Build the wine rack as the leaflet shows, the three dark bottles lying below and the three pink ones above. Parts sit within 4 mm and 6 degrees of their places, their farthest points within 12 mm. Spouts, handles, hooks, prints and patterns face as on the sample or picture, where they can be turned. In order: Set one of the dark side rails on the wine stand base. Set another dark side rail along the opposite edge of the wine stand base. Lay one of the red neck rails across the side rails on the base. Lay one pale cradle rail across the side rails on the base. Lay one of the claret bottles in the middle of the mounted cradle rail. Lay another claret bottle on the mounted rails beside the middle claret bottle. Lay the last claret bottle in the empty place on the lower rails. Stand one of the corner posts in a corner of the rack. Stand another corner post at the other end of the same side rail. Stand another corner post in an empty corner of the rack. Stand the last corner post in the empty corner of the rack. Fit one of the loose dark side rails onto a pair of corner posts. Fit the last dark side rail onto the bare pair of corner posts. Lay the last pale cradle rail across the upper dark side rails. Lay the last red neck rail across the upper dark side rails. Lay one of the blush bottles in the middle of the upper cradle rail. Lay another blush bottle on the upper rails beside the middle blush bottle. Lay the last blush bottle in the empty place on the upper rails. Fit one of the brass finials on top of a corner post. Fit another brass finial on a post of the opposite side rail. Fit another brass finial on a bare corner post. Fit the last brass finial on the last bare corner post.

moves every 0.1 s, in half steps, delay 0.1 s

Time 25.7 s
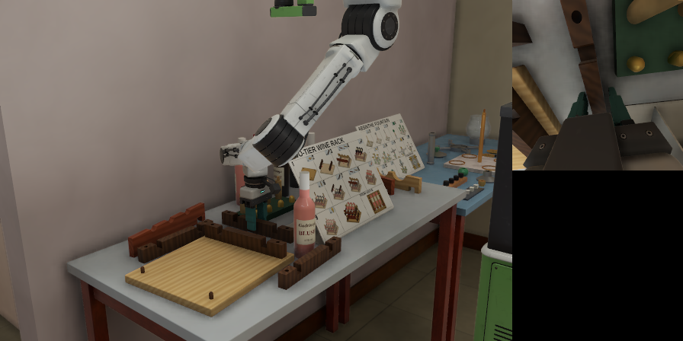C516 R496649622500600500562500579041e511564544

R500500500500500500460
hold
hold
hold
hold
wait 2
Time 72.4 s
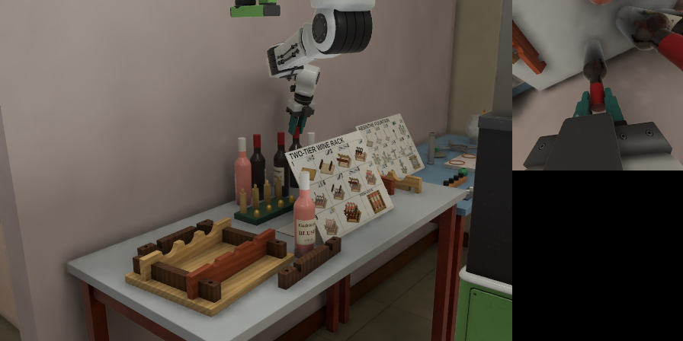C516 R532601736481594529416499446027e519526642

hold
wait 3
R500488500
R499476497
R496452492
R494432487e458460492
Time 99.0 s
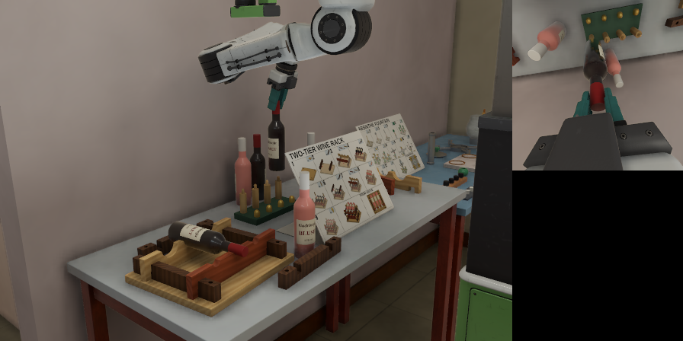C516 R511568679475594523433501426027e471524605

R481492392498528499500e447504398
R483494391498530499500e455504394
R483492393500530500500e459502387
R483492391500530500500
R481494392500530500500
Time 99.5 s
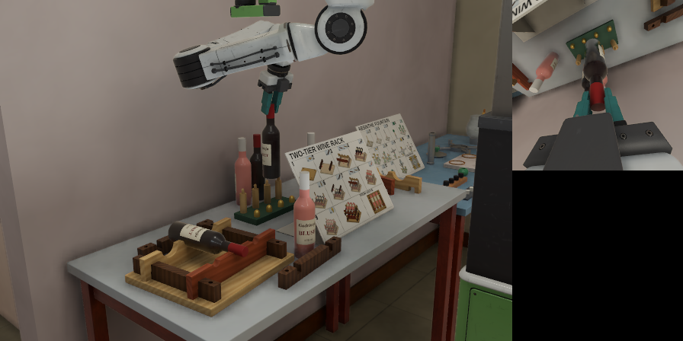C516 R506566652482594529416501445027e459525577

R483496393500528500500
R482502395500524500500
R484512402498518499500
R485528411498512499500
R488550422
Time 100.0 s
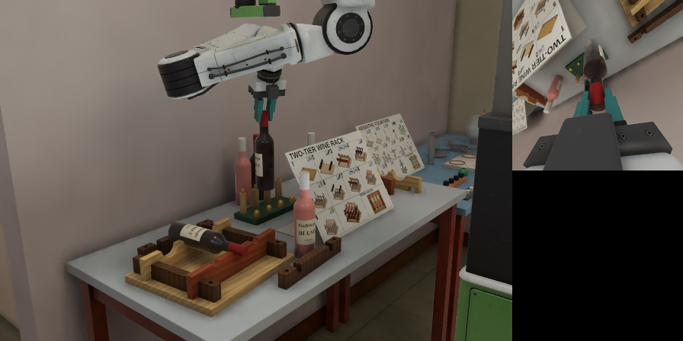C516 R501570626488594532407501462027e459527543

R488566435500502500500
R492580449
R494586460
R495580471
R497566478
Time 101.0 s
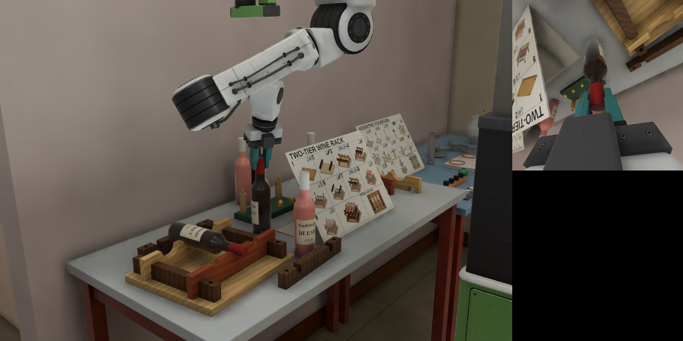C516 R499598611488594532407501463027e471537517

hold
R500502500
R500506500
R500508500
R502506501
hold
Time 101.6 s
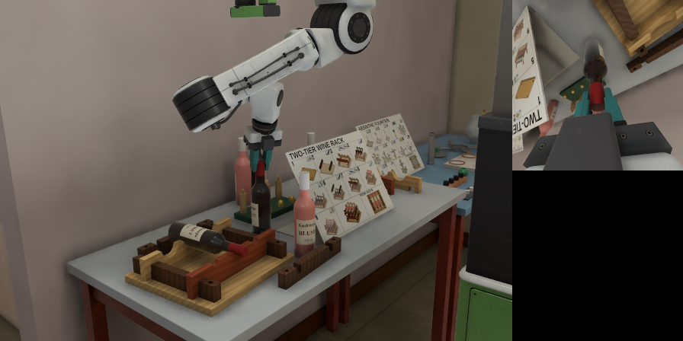C516 R499600611488594532407500463027e471538517

hold
hold
R500500500500500500514
hold
hold
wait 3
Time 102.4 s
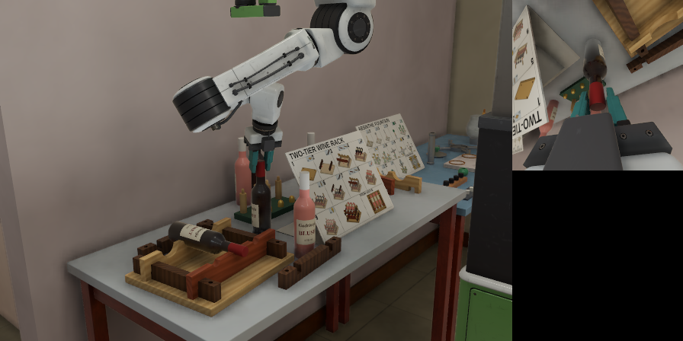C516 R499600611488594532407500463041e471538518

hold
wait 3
R500488500500500500539e501500498
R501476498e500496500
R501462498498498499500
R498452499496496499500
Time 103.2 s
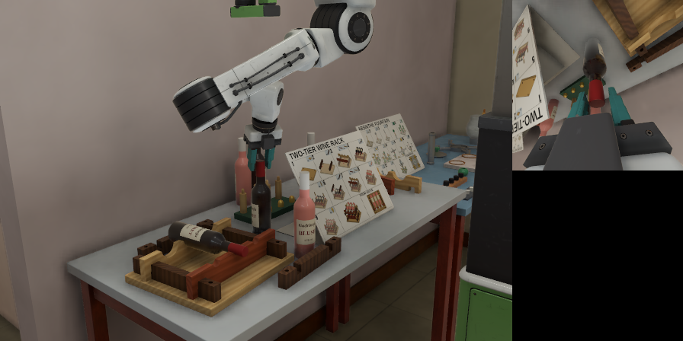C516 R499598611488594532407500463041e471538517

R496448499491492497500
R495450496487488494500
R491462495482482490500
R489476494478476489500
R489486494477474488500e484500541
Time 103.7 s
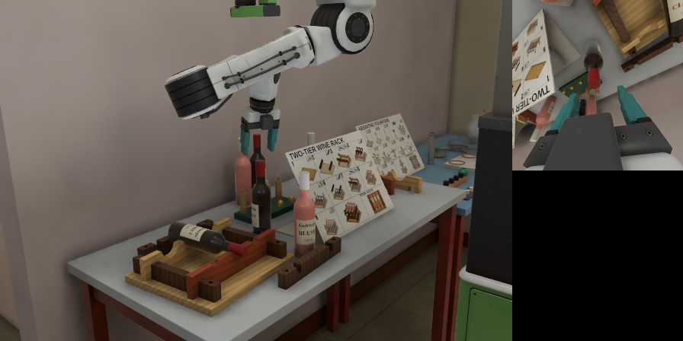C516 R497586610491598520412501453080e465532526

R492490493477474486500
R492492493478474484500
R491494495478474482500
R491494495478474482500
R494494494479476480500e489484520
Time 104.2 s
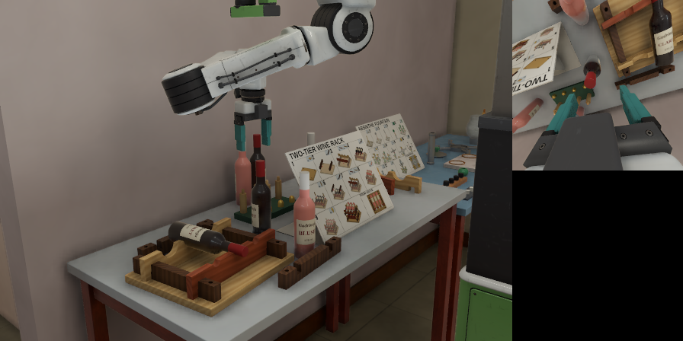C516 R495583609502600499426501433080e463532534

R493496496481476481500e487472515
R493496496482474479500e492482510
R495496496484474478500
R494496498484474478500
R492498497484474478500e497496501
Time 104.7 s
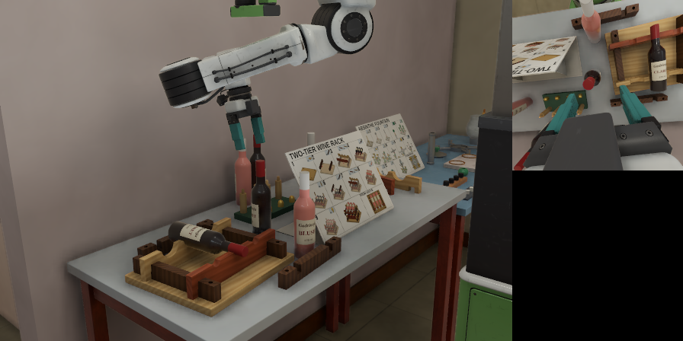C516 R493582608523596485443501418080e461530536

R494498498485474476500e494484498
R494498498487474477500
R494500500489474475500
R494506500492474474500
R494510500492474474500
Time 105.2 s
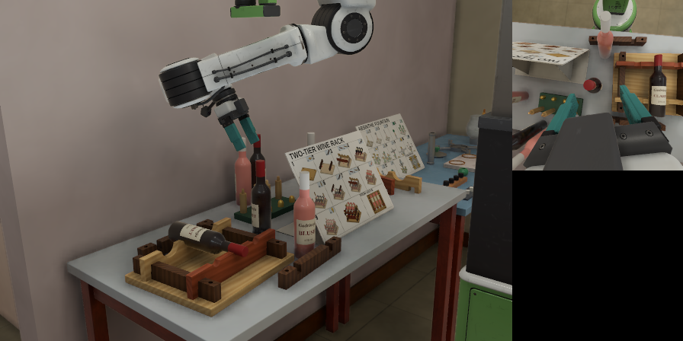C516 R491582607547586482464500407080e462532535

R495518503492474474500e513530492
R495528503492474474500e516534491
R495544503494476475500e522544490
R495558503496476475500e525552494
R494576504497478476500e530558497
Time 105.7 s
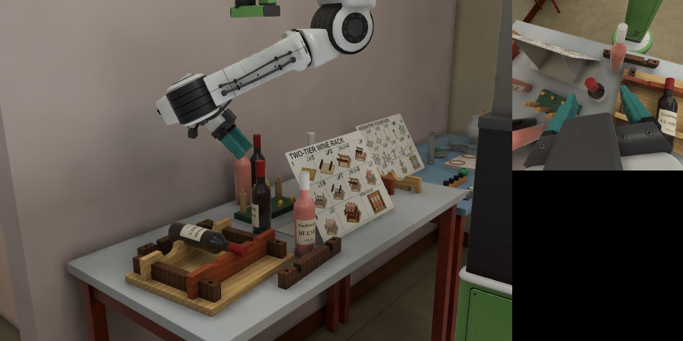C516 R490590608569572491486500401080e467542533

R494588504499478478500e533562503
R495596503500480481500e533560509
R495598503501484484500e530554516
R495588503500488487500e525544521
R497572503501490492500e520536521
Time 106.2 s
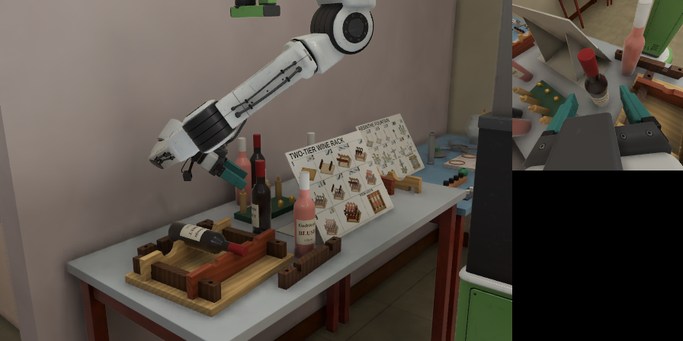C516 R488611609581558502503500400080e474554535

R497550501499494496500e514524515
R500532500501496498500e509514511
R500516500e503506505
R500504500500500500500
hold
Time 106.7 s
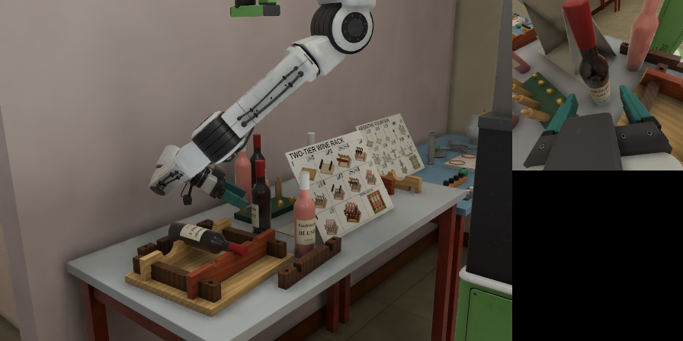C516 R488623609584554507508500400080e477560539

R500498500
hold
hold
R504500501500502500500
R508502503500504500500
R516508503500506500500
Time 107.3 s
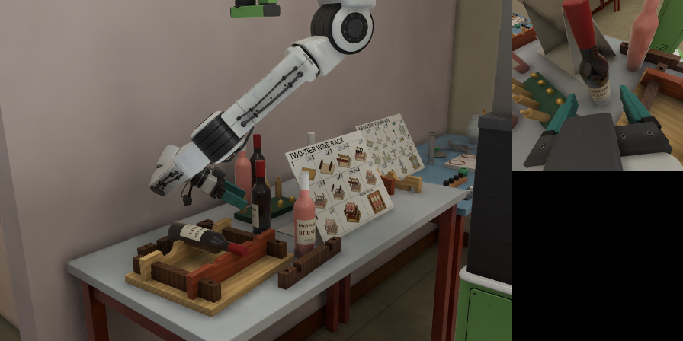C516 R488623609584554506507500400080e477560539

R523514501500508500500
R535520501
R541524503
R542526501
R535522501
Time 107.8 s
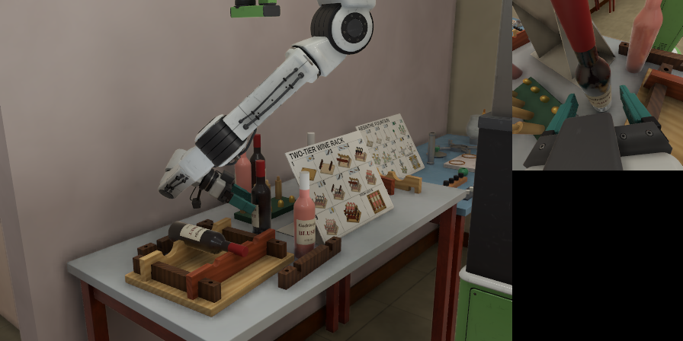C516 R495627610584554503503500400080e479563540

R527516501
R517508499
R506504500
hold
hold
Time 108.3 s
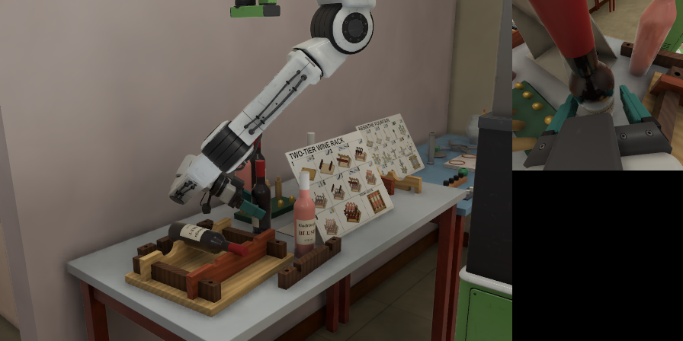C516 R501631610584554503503500400080e482566539

hold
R500498500500500500460
R500500500500500500460
R500500500500500500460
R502500501500500500460
R503498499500500500460
R501498498500500500460
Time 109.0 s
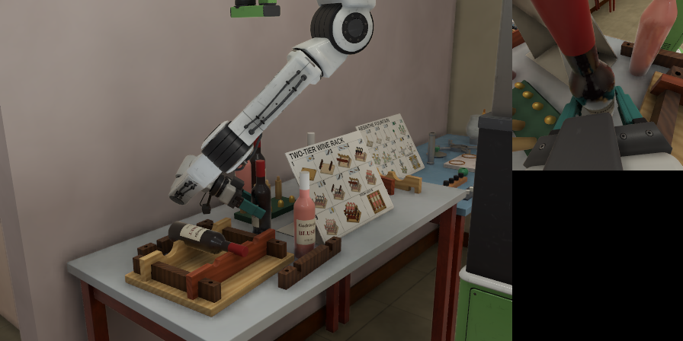C516 R501631610584554503503500400057e482566539

R500498500500500500490
R500498500500500500490
R500498500500500500490
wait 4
R499490497499502502500
R496476494501502504500e487484487
R491456489502504507500e483472475
R485440480501504511500e480464466
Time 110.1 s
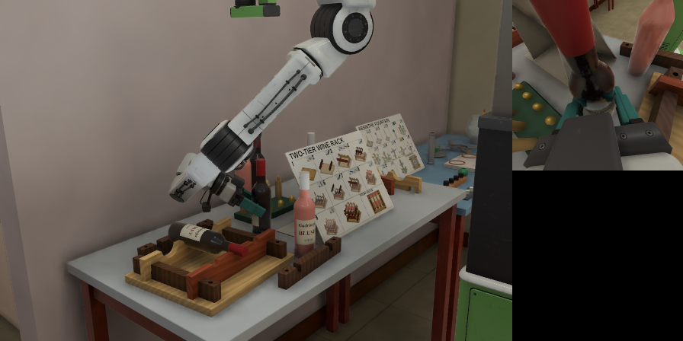C516 R501630609583556502502500400057e481565538

R479422474499506516500e475452456
R473414466499510521500e472444453
R469420460503512524500e474438451
R468434456502512526500e480438453
R463450452503512530500e484440454
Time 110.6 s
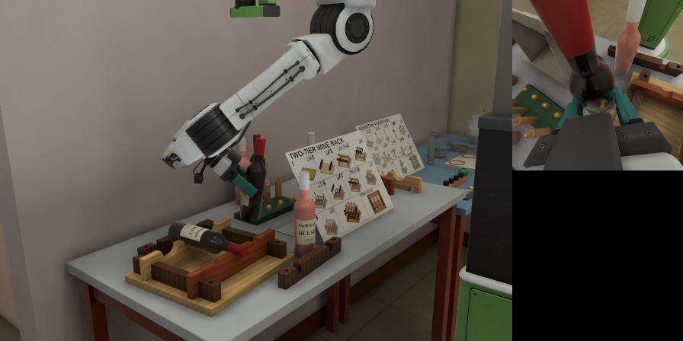C516 R494610601571571496494501400057e474549524

R461466451504514533500e490446454
R459478451504514533500e496450454
R458482450504514533500e501452454
R458484448506514534500e506450449
R458486448508516532500e513454447
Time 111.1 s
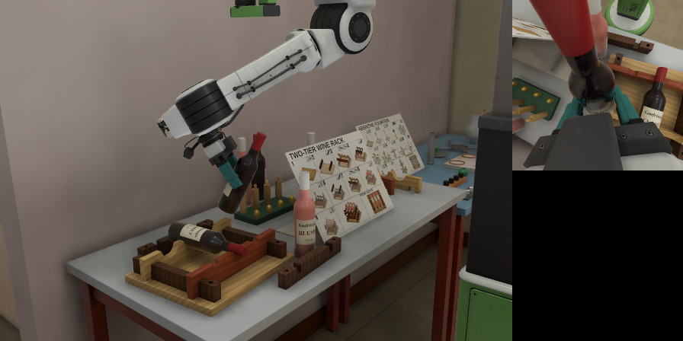C516 R484603588545589492482500402057e473536511

R458486450508516532500e520460446
R458488450508514532500e525462445
R458488450510514533500e532464443
R458490450510514533500e539468441
R459494453510514533500e545472439
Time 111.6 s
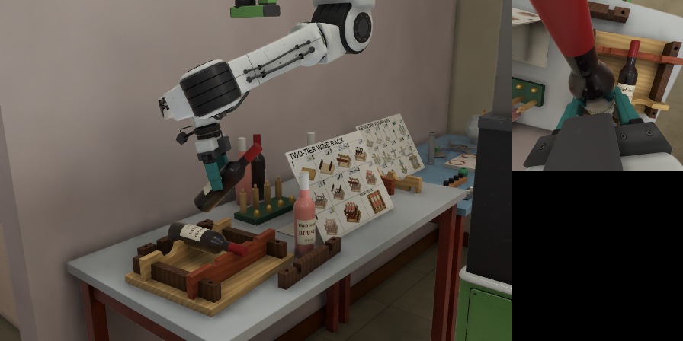C516 R473601575516599496468501405057e481526496

R459500453512514534500e554478440
R459504453513514532500e561482438
R459508453515514532500
R459512453515514530500
R459518453515514530500
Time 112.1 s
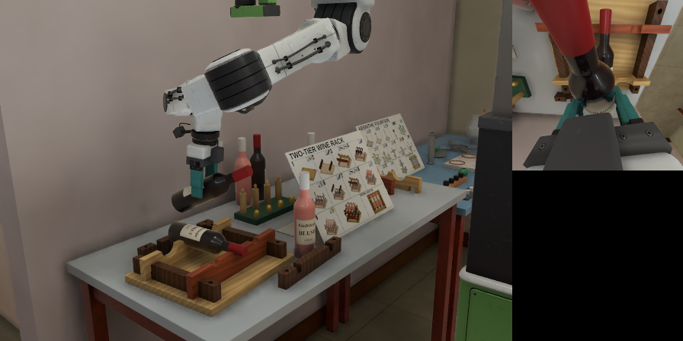C516 R463602564489599506457501410057e494523484

R461528453515514530500
R462540456518514529500
R465556459516512527500
R470566465515510524500e534508488
R477566473513508519500e494488500
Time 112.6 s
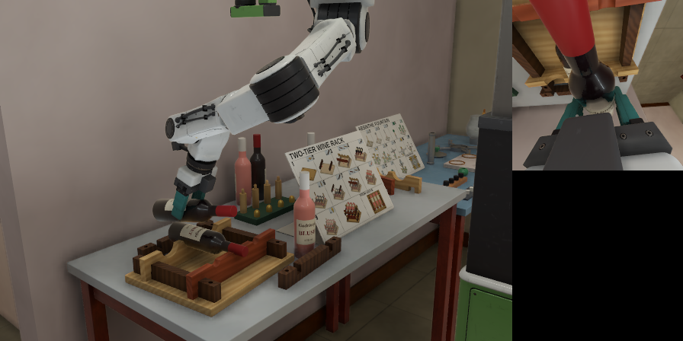C516 R452614551464590525445501416057e515527473

R484558480508506513500e475484506
R490544486506504508500e474490508
R496528492e480496508
R499512497e488496504
hold
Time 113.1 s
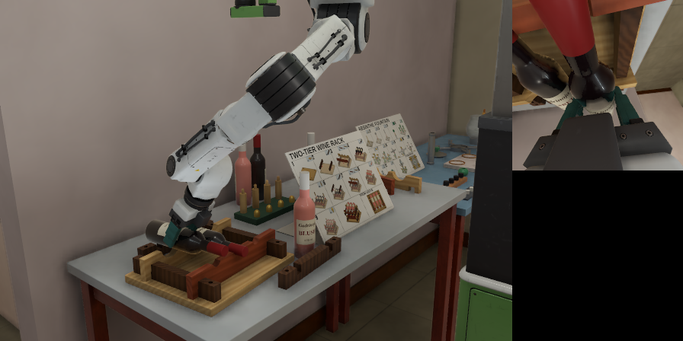C516 R448627547457585531442500419057e510525475

hold
hold
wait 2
R501496498501500503500
hold
hold
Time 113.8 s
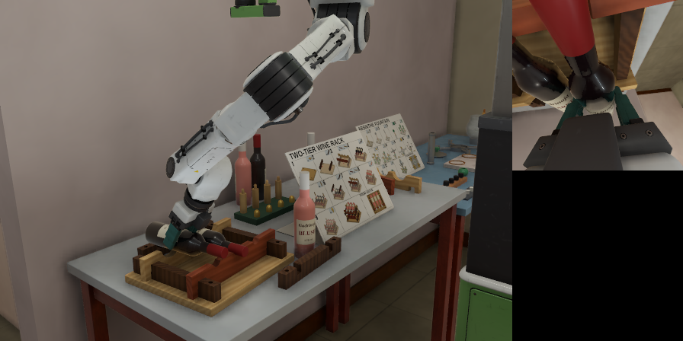C516 R448627547456584532442500419057e510525475

hold
R499500502
R499504502501502498500
R500510500
R501514498
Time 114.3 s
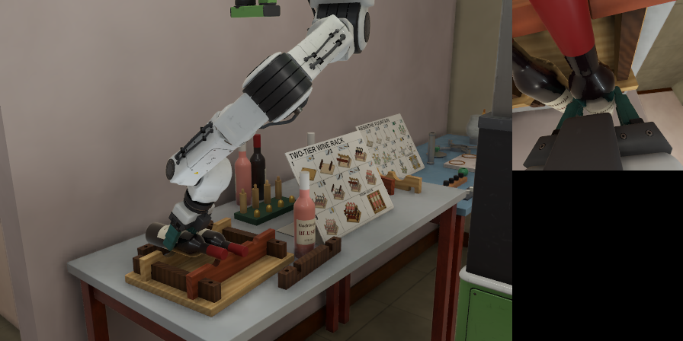C516 R448628547457584532441501419057e509525475

R502518501
R500516500
R500512500
R501506498
hold
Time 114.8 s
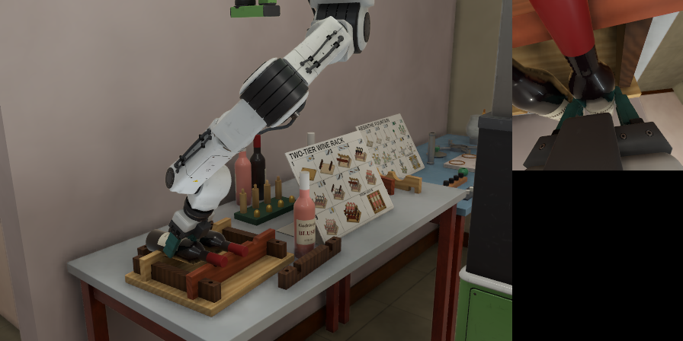C516 R448633547457585532441501419057e508528477

hold
hold
R500500500498500499510
R500500500498500499506
R501498503500500500500
R502498501
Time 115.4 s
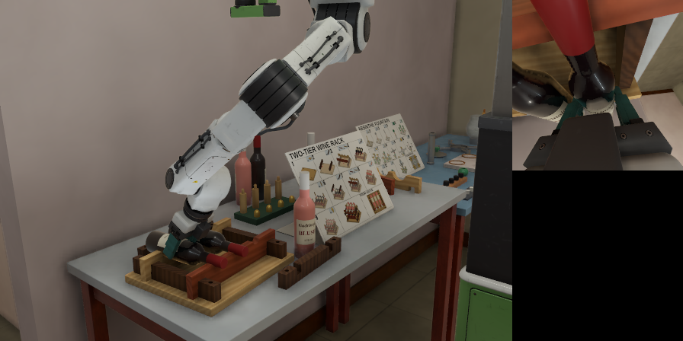C516 R448633547457585532441500419057e507528477

hold
hold
hold
hold
R500490500
R500478500
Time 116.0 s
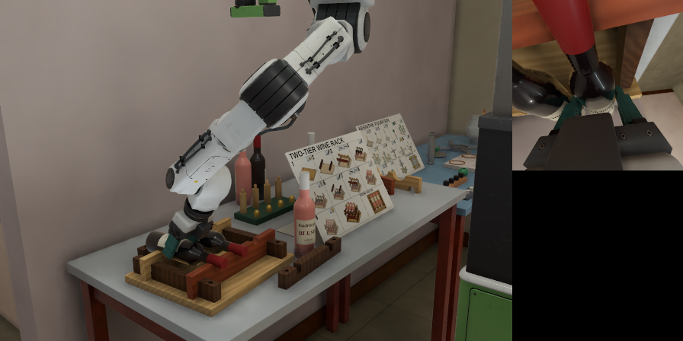C516 R448632547458585532441501419063e507528477

R500458500e508474488
R500442500
R500420500
R500406500e503426484
R500398500
